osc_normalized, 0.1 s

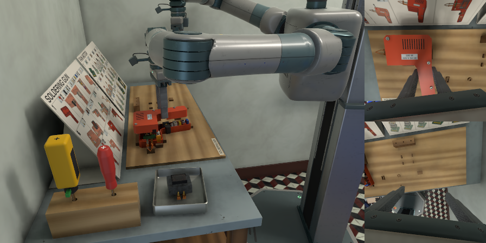R 556 -206 220, 0 0 -100, 0 -100 0, 128. L 570 155 86, -1 0 -100, 41 -91 0, 42. Base. Camera 367 1041 475, 13 -89 -43, -99 -13 -3

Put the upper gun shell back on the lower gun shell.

[0.000, 0.000, 0.000, 0.000, 0.000, 0.000, -1.00, -0.031, -0.005, -0.013, -0.001, 0.005, 0.013, 0.50, 0.000, 0.000, 0.000]
